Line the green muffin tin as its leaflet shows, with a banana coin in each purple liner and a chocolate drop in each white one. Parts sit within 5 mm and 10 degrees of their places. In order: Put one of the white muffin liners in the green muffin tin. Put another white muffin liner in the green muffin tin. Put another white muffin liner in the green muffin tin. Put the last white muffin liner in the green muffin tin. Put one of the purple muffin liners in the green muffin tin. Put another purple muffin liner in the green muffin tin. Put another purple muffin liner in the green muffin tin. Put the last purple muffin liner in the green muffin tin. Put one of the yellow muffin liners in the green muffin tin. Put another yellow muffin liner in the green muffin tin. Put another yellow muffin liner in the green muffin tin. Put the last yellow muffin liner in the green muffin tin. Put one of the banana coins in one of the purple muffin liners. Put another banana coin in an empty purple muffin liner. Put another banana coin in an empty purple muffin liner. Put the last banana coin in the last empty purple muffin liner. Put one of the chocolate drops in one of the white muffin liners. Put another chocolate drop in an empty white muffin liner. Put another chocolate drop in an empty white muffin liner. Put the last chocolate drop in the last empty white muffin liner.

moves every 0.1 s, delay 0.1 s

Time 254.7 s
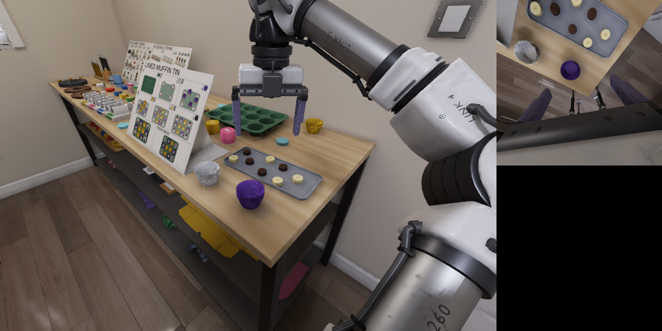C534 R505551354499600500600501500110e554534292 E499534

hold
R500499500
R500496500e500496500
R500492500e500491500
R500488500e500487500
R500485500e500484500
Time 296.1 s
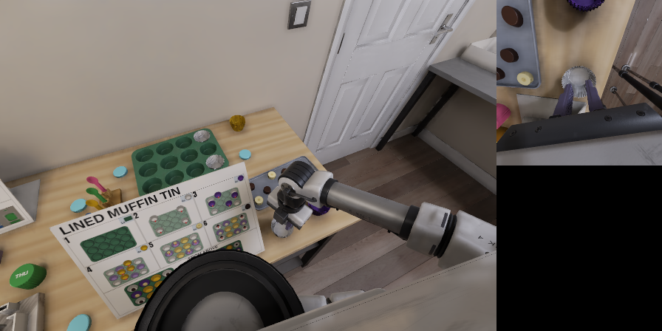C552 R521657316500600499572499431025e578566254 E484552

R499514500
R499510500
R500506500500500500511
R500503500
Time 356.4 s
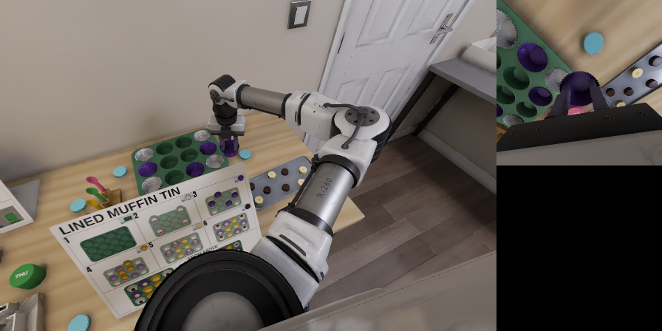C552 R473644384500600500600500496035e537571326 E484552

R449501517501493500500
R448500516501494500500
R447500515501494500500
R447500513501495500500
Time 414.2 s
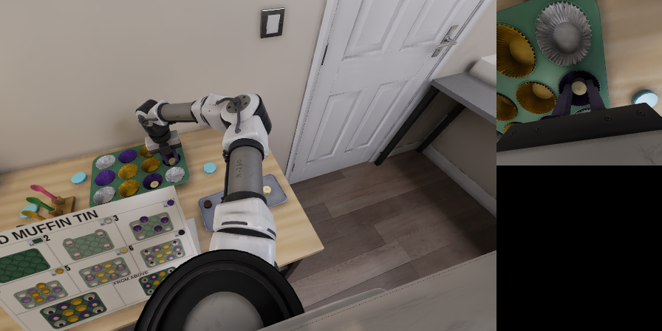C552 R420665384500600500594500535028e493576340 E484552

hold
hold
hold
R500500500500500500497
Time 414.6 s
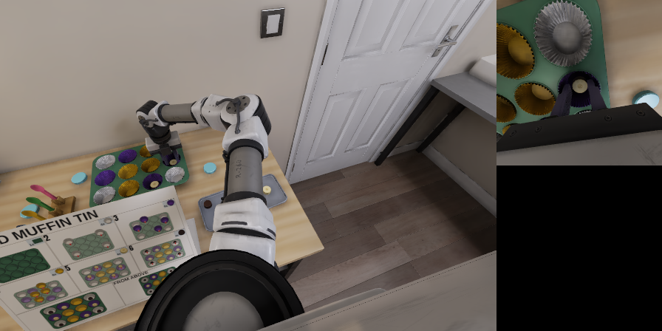C552 R420665384500600500594500534031e493577340 E484552

hold
hold
hold
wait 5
R500492500
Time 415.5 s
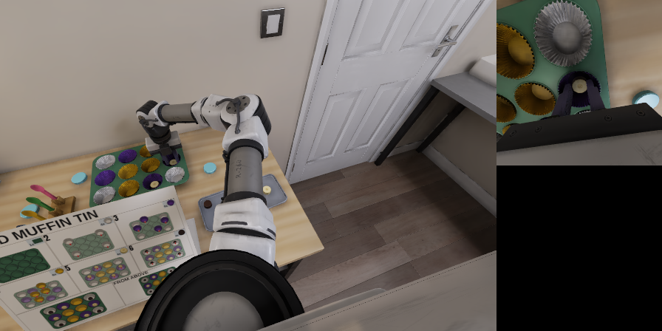C552 R420665384500600500594500534028e493577340 E484552

R500484500
R503477499
R508474498
R520475495
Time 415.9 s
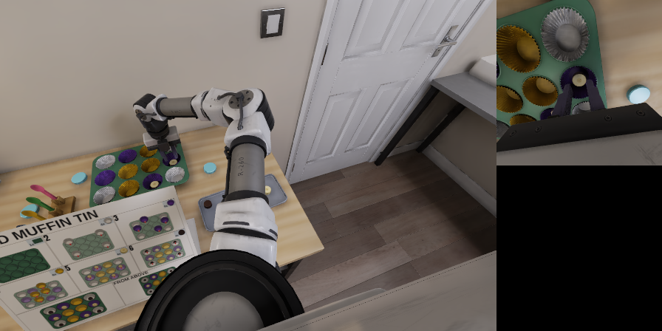C552 R422656384500600500594500534028e496571340 E484552

R532479492500501500513
R543485489500502500500
R550492487499503500500
R553497487499503500500
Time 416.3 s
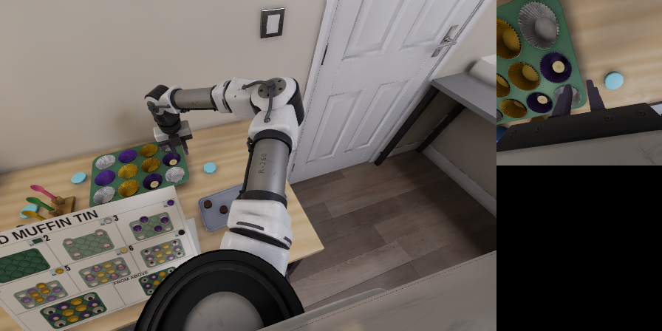C552 R439650379500600501595500532039e514564336 E484552

R553500487499504500500
R553500487500505499500
R553500487500505499500e540487477
R553501486499505500500e538488475
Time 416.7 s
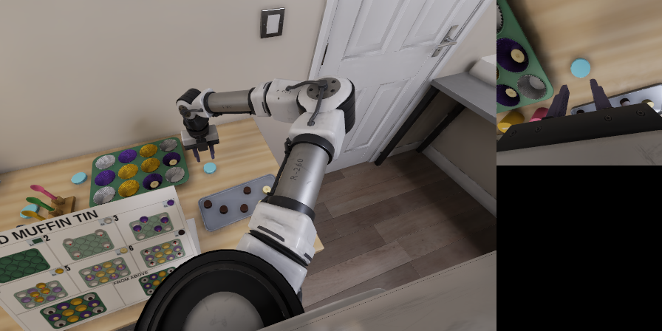C552 R462649373500600501597500526041e533559327 E484552

R552501487499506500500e537491473
R552500487500506500500
R552500487500506500500
R553500486499506500500
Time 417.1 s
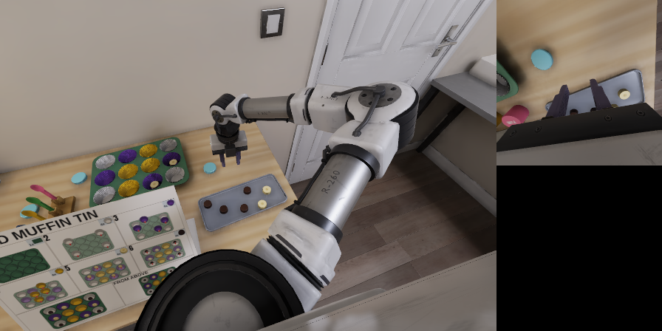C552 R485649367499600501599500517041e549555314 E484552

R553500486499506499500
R553500487500506499500
R552500487500506500500
R552500487500505500500
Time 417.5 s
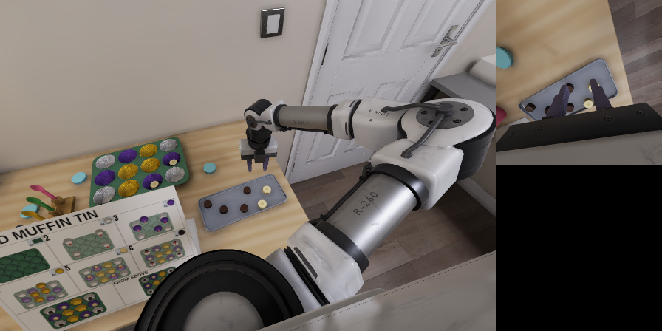C552 R508649361500600500600500508041e561553298 E484552

R552500487500504500500
R553501487499504500500
R552500487499504500500
R546500488
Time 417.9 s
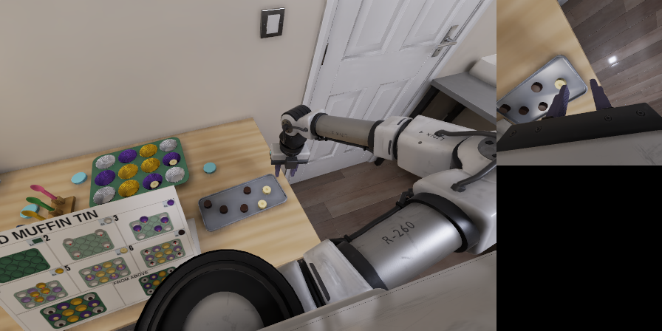C552 R531649355499600500600501501041e569553283 E484552

R539500490500501499500
R529500493
R519500496
R509500498
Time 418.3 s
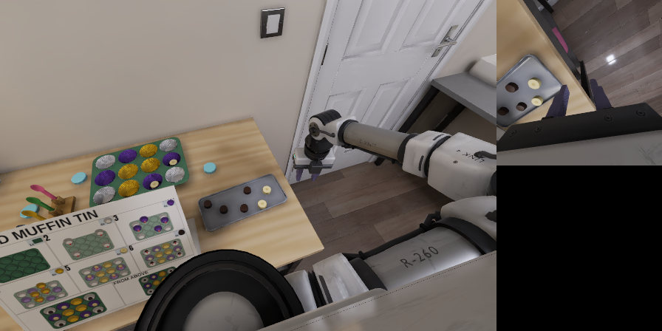C552 R544649352500600500600500501041e572553275 E484552

hold
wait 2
B500502500
B499507500
B499515500
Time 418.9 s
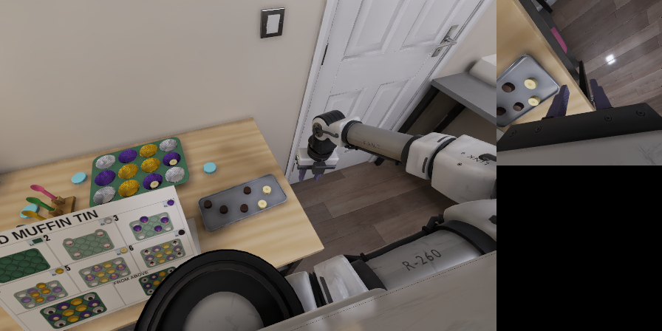C552 R545649351500600500600500501041e571553274 E484552

B499522500
B498529500
B497533500
B497536500
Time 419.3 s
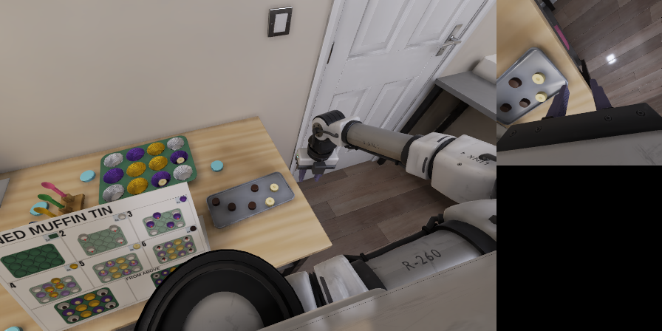C552 R545649351500600500600500501041e572553274 E484552

B497538500
B497539500
B498537501
B498533501
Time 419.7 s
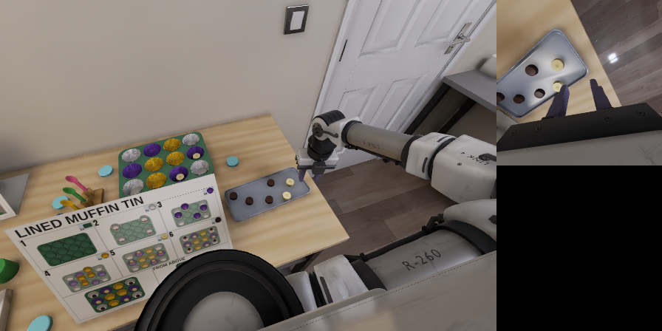C552 R545649351500600500600500501041e570553274 E484552

B498528500
B498523500
B499516500
B499509500
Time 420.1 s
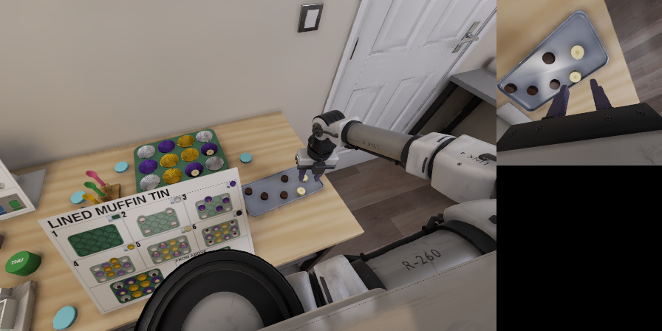C552 R545649351500600500600500501041e572553275 E484552

hold
hold
hold
hold
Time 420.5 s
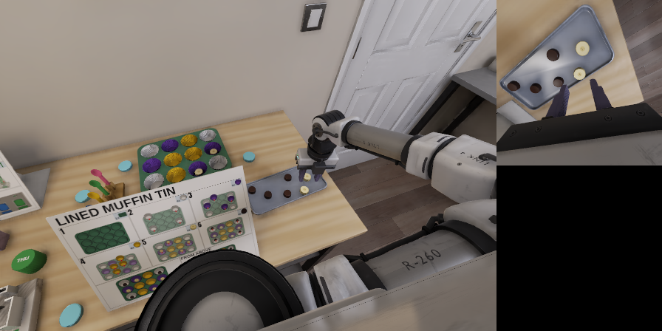C552 R545649351500600500600500501041e572553274 E484552

hold
R500505500
R500510500
R501517499
